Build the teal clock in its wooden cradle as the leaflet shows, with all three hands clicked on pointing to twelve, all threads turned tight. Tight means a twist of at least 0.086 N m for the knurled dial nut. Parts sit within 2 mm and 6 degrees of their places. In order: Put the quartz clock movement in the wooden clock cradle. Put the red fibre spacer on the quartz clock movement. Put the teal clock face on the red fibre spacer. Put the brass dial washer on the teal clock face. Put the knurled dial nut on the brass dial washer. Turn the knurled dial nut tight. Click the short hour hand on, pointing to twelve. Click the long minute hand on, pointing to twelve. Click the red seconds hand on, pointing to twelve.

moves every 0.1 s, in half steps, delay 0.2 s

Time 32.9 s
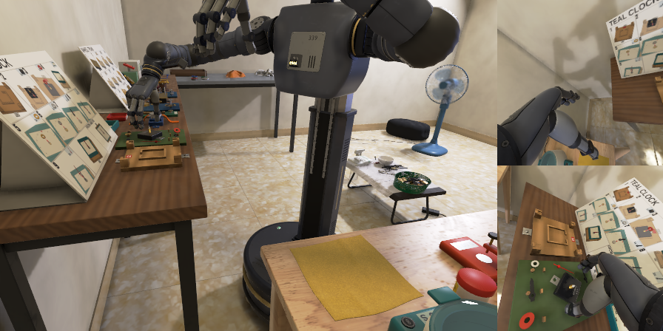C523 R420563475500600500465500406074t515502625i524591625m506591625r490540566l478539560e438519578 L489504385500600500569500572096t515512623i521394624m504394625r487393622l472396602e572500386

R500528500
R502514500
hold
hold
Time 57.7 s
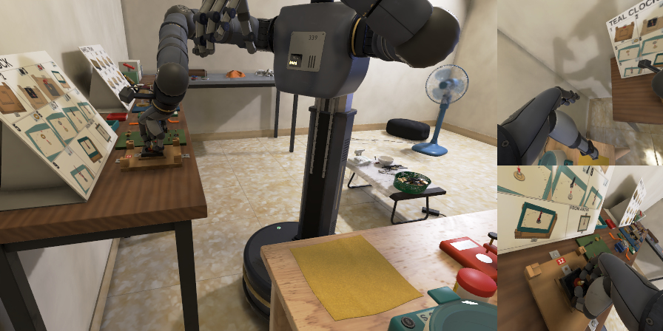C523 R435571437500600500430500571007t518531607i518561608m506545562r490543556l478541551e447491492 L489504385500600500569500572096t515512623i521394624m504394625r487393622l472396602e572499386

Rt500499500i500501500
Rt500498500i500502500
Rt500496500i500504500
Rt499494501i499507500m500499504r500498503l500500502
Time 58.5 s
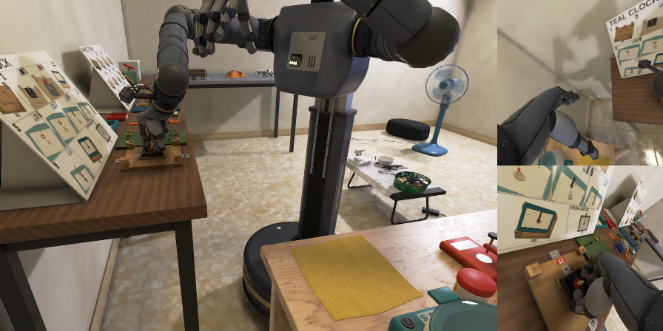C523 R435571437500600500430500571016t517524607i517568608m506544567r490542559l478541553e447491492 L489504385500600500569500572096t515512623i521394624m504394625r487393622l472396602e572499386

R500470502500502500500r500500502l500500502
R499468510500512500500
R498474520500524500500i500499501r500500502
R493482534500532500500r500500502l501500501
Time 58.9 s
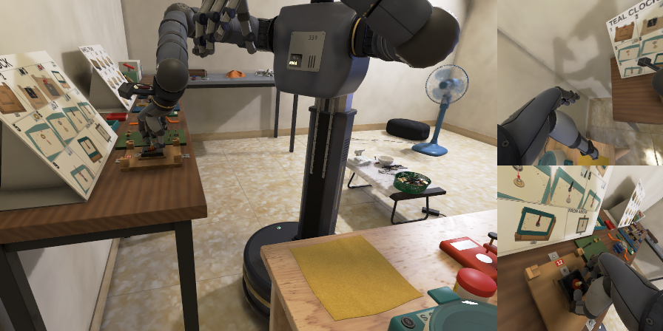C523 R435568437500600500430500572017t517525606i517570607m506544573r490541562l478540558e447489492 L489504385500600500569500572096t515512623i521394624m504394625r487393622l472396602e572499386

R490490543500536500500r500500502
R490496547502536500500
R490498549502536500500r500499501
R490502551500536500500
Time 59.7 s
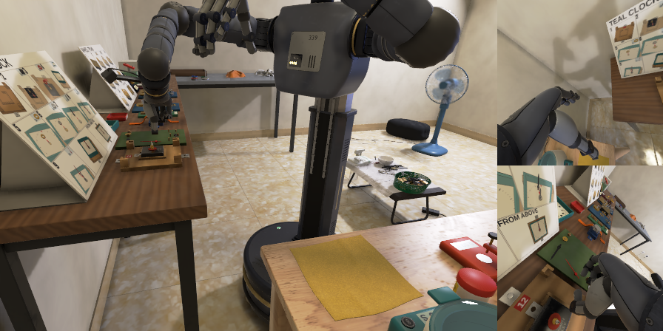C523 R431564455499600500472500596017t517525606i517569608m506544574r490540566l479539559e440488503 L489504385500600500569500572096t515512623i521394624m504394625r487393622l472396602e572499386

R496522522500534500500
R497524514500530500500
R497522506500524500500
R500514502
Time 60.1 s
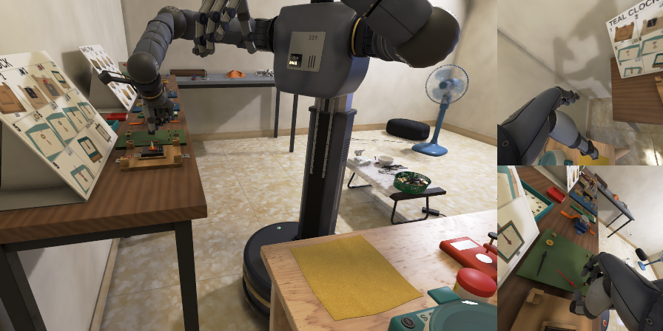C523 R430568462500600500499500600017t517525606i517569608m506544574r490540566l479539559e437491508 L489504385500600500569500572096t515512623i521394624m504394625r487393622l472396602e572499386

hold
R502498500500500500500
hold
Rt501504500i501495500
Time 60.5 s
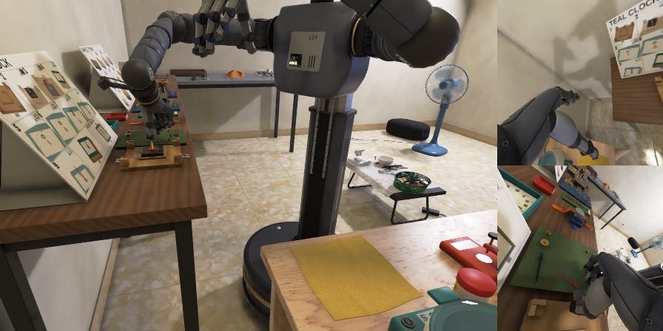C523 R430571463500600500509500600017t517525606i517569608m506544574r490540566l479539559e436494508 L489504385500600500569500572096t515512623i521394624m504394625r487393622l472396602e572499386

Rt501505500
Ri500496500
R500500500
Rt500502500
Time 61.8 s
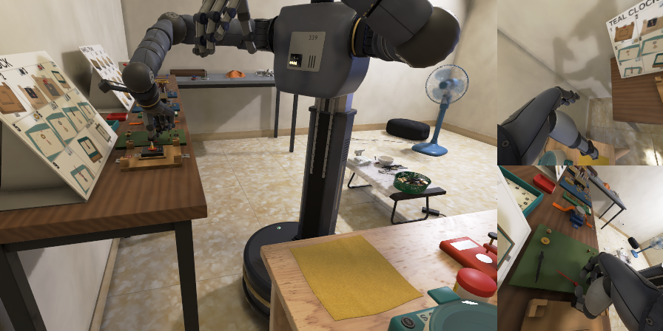C523 R430574463500600500509500600007t517531606i518563608m506543574r490540566l479539559e437496508 L489504385500600500569500572096t515512623i521394624m504394625r487393622l472396602e572499386

hold
hold
R500500500
Rt500504500i500496500
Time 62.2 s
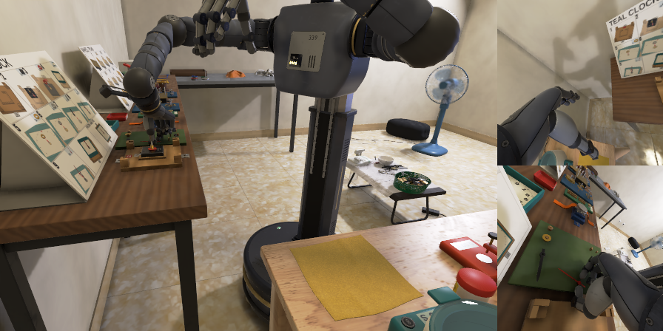C523 R430576463500600500509500600007t517531606i518563608m506543574r490540566l479539559e437497508 L489504385500600500569500572096t515512623i521394624m504394625r487393622l472396602e572499386

Rt500505500i500495500
Ri500495500
Ri501495500
Rt500501500i501495500
Rt500501500i501495499
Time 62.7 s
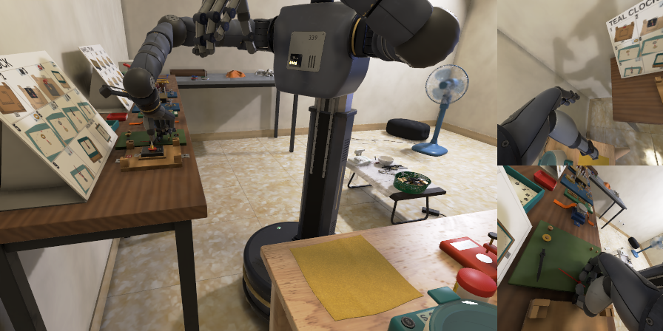C523 R430576463500600500509500600000t517536606i518558608m506543574r490540566l479539559e437497508 L489504385500600500569500572096t515512623i521394624m504394625r487393622l472396602e572499386

Rt500498500i500499499
Rt500502498i500497497m500500499r500500499l500500499
R500498500i500497498m500500497r500500498l500500498
R500490500t501504498r500500497l500500497
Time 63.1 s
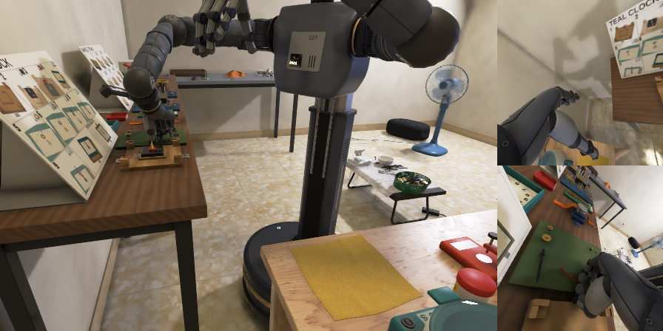C523 R430576463500600500509500600000t517535606i519554607m506543574r490540566l479539559e437497508 L489504385500600500569500572096t515512623i521394624m504394625r487393622l472396602e572499386

R500478500i501496499m500500497r500500497
R500472500t501504498m500500497l501501498
R500472500t500505498i501495498m500500497r500501498l501501498
R502474500t500506498i501494497m500500497r500501498l500501498
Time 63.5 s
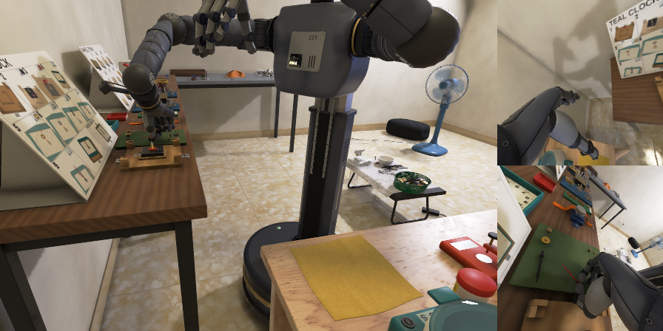C523 R430572463500600500509500600000t518536606i519554608m507544570r490540562l479540556e436495509 L489504385500600500569500572096t515512623i521394624m504394625r487393622l472396602e572499386

R502476500t500507497i501493496m500500497r500501498l500500498
R500486500t500508497i501492496r500501498l500500498
Ri501491495m500501498r500501498l500501498
Rt501509495m500501498r499501498
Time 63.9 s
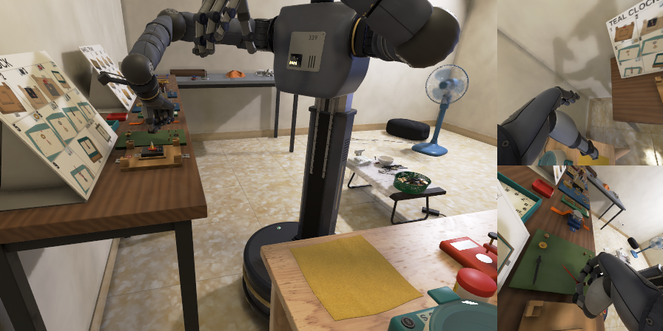C523 R430567463500600500509500600000t518536606i519554609m507544566r490542560l479540554e436492509 L489504385500600500569500572096t515512623i521394624m504394625r487393622l472396602e572499386

Rt501510495i502490494m500501498r499501498l500501499
R500500504500498500500
R492498517500488500500e495488512
R485498533500478500500e490482527
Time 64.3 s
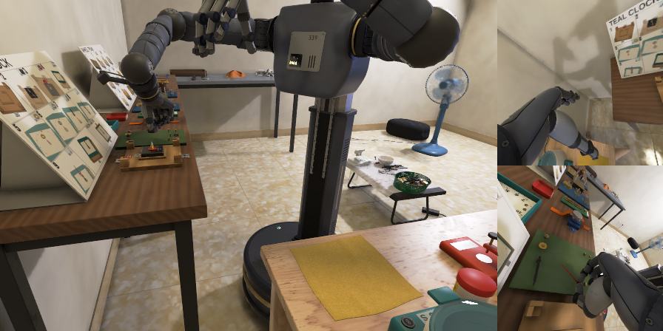C523 R430568463500600500509500600000t518537606i521554609m507545564r490543557l478542552e436492510 L489504385500600500569500572096t515512623i521394624m504394625r487393622l472396602e572499386

R478500548500470500500
R475502558500464500500i500490493m500500499r500500498l500500499
R473504560500460500500
R475508556500460500500
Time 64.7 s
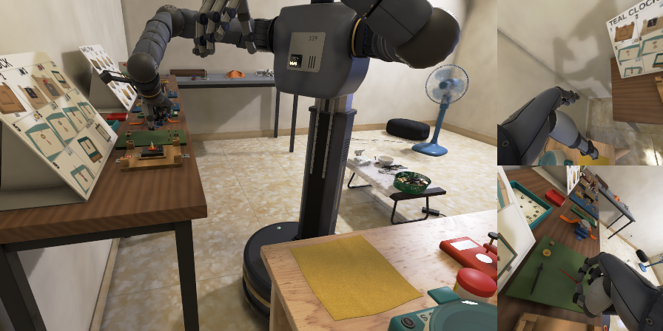C523 R425568472500600500488500599000t518537606i520554609m507545564r490543557l478542552e433489519 L489504385500600500569500572096t515512623i521394624m504394625r487393622l472396602e572500386

R478514546502462500500
R483520535502462500500
R490524523500468500500
R495526516500474500500t501508495i502491494r500501500
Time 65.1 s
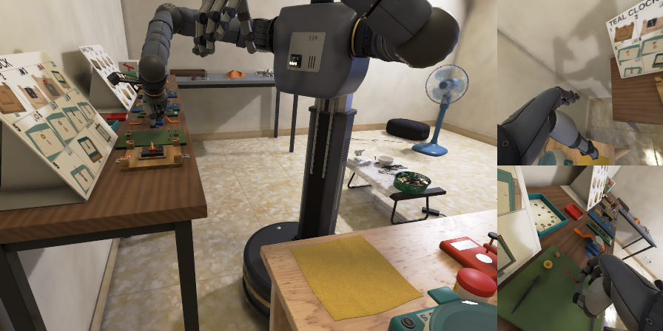C523 R421570482500600500463500593000t517537606i519554609m507545563r490543556l478542551e431487528 L489504385500600500569500572096t515512623i521394624m504394625r487393622l472396602e572500386

R497522508500484500500t501505497i501494496m500500499
R500516502t501504498i501495497
Rm500500501
Rr500500501l501500501
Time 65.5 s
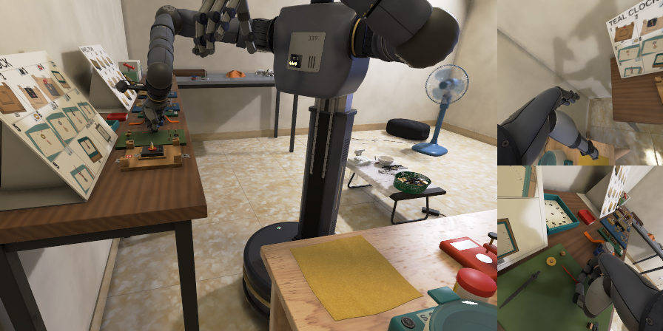C523 R420575485500600500448500585000t518536606i519553609m507545562r490543556l478542551e430489532 L489504385500600500569500572096t515512623i521394624m504394625r487393622l472396602e572500386

Ri501495497m500500501
hold
Ri501496498
Rt500501499i500499499
Rt500499500i500501500
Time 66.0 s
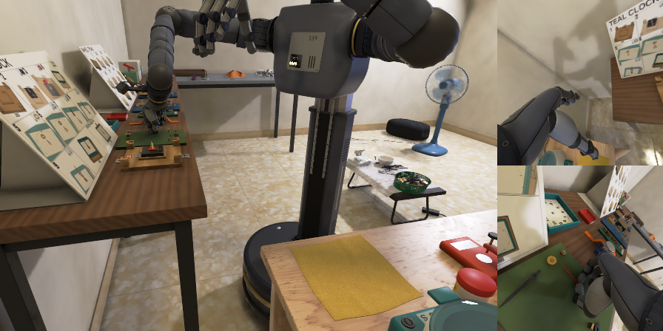C523 R420575485500600500448500585000t518536607i519553609m507545564r490543557l478542552e430489532 L489504385500600500569500572096t515512623i521394624m504394625r487393622l472396602e572500386

Rt500498500i500502500
Rt500496500i499504500
Rt500494500i499509500m500500502r500499501l500499501
Ri499508499m500499505r500498503l500498504
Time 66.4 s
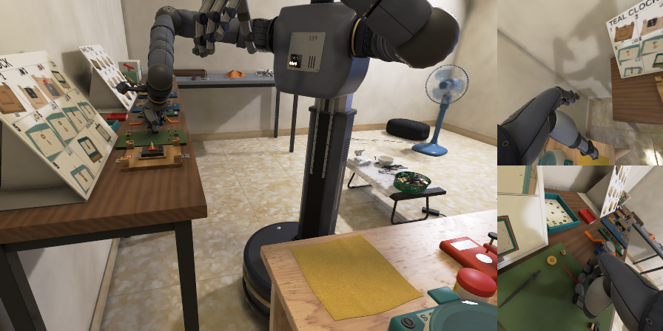C523 R420576485500600500448500585001t518534606i519556609m507545564r490543557l478542552e430489532 L489504385500600500569500572096t515512623i521394624m504394625r487393622l472396602e572500386

Rt500498500m500499507r500499503l500499503
Rm500499507r500497504l500500503
Rr500498504l500500503
R500496500m500500503l500500502
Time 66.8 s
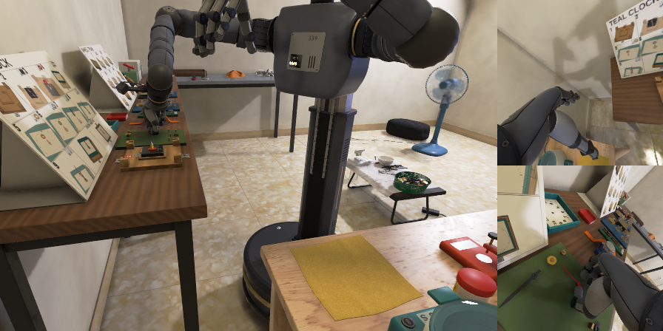C523 R420576485500600500448500585008t518530606i518563608m507543571r490541561l478540555e430489532 L489504385500600500569500572096t515512623i521394624m504394625r487393622l472396602e572500386

R500480500r500500502l500500502
R500460500r500500502
R500440500
R500428500e505460514
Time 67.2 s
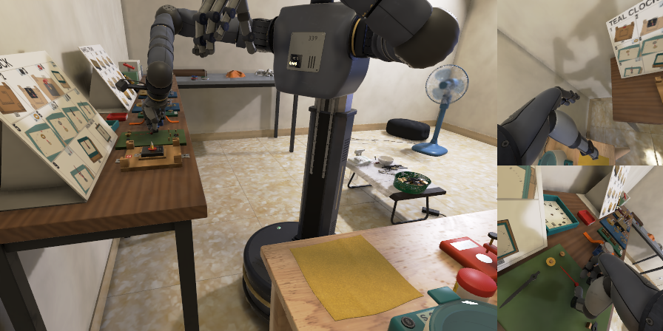C523 R420571485500600500448500585008t518530606i518564608m507543574r490539564l478540558e430487533 L489504385500600500569500572096t515512623i521394624m504394625r487393622l472396602e572500386

R500440500r500501501l501499501
R500460500
R500480500
hold
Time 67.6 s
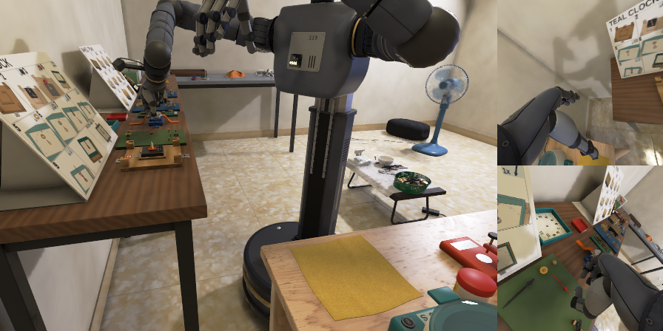C523 R420559485500600500448500585008t518530606i518564608m507543574r490540566l479540559e430480536 L489504385500600500569500572096t515512623i521394624m504394625r487393622l472396602e572500386

hold
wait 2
Rt500495505i499508504m499501505r500500501
Rt500476515i497528509m498512524r499502515l501499507
Rt499452512i500548506m496546540r497524541l499505529
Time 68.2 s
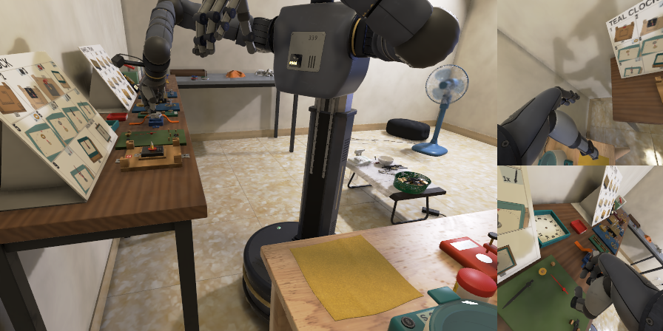C523 R420558485500600500448500585008t518530606i518564608m507543574r490540566l479539559e431480536 L489504385500600500569500572096t515512623i521394624m504394625r487393622l472396602e572500386

Rt495445496i503551496m497577529r494565544l494539544
Rt495461487i506536490m500572507r498584520l489578521
Rt497481487m501542492r501563497l492576494
Rt501493493i502506496r503523492l498542482
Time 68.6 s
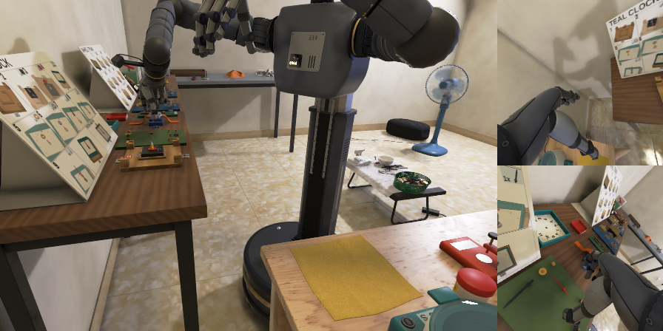C523 R420558485500600500448500585096t516484620i517612615m503588616r487566610l476547592e431480536 L489504385500600500569500572096t515512623i521394624m504394625r487393622l472396602e572500386

Rr501509494l501512490
R498498502500498500500l501505494
R482498504500490500500
R463500507500478500500
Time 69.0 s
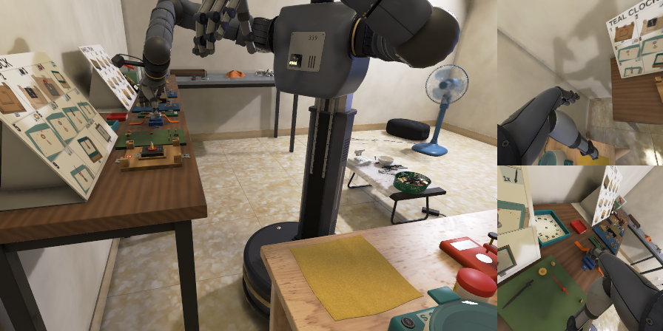C523 R420558485500600500448500585096t514464607i521630607m504630608r488626607l469621588e431480536 L489504385500600500569500572096t515512623i521394624m504394625r487393622l472396602e572499386

R449500512500470500500
R439500513500464500500
R437500515500462502500
R437500515500462502500
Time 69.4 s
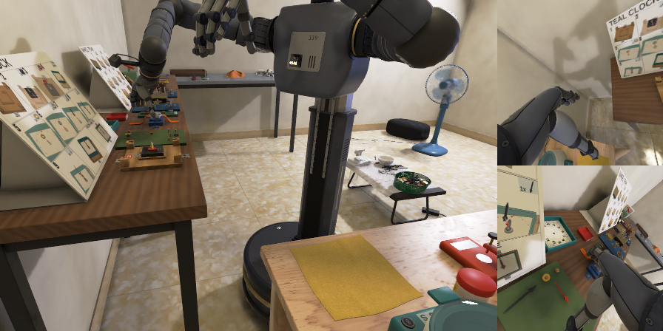C523 R411558486500600500434500575096t515464606i521630607m504630608r488631604l469625583e430480542 L489504385500600500569500572096t515512623i521394624m504394625r487393622l472396602e572500386

R437498513500462500500e498520550
R437500513500460500500e498530552
R435502514498460502500e500530550
R435500514498462502500
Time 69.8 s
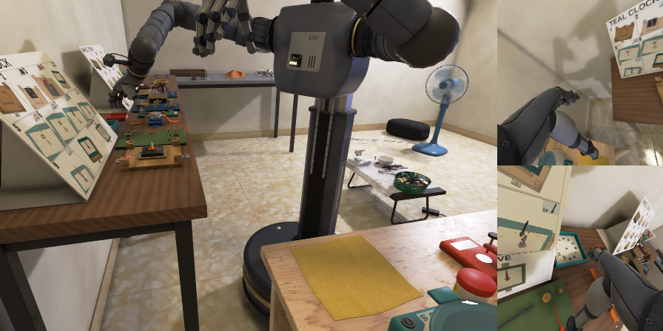C523 R397558489501600501415500553096t515464606i521630607m504630608r488631604l469625583e430483552 L489504385500600500569500572096t515512623i521394624m504394625r487393622l472396602e572500386

R437498515500462502500
R437498513500462502500
R435500512498462500500
R433504514498462500500
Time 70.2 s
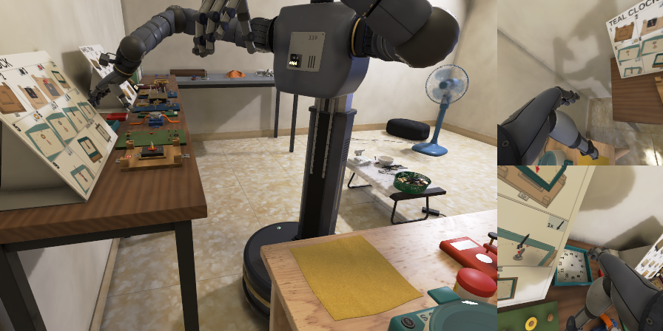C523 R383558492500600501403500526096t515464606i521630607m504630608r488631604l469625583e430486560 L489504385500600500569500572096t515512623i521394624m504394625r487393622l472396602e572500386

R439510513498462502500
R451516510500462502500
R469522507500468500500
R486526503498476500500
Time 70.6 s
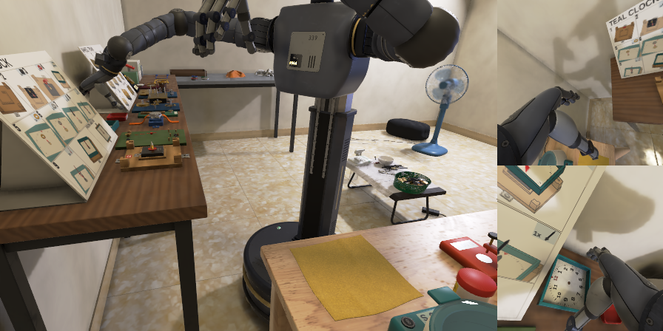C523 R369560495500600500400500497096t515464606i521630607m504630608r488631604l469625583e431489565 L489504385500600500569500572096t515512623i521394624m504394625r487393622l472396602e572500386

R496516500498486502500
hold
R500500500
hold
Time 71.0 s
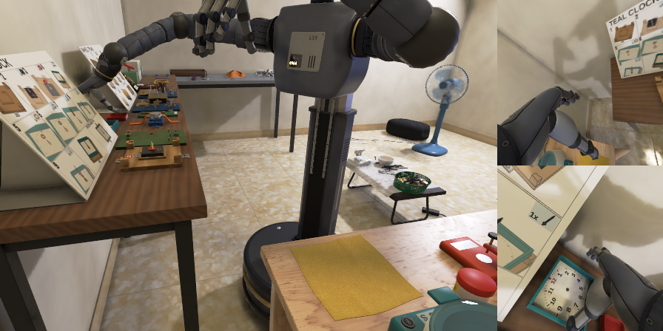C523 R366563495500600500402500482096t515464606i521630607m504630608r488631604l469625583e431491566 L489504385500600500569500572096t515512623i521394624m504394625r487393622l472396602e572500386

R500502500
R502512500
R504524502
R504532502
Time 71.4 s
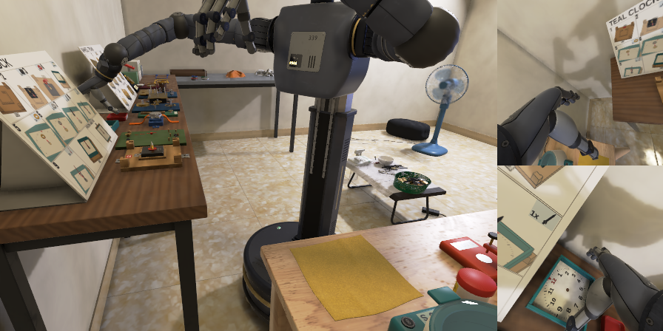C523 R366564495499600500402499482096t515464606i521630607m504630608r488631604l469625583e431491566 L489504385500600500569500572096t515512623i521394624m504394625r487393622l472396602e572499386

R504536500
R502532500500502498500
R500524500e498514496
R500512500500500500500e500516502
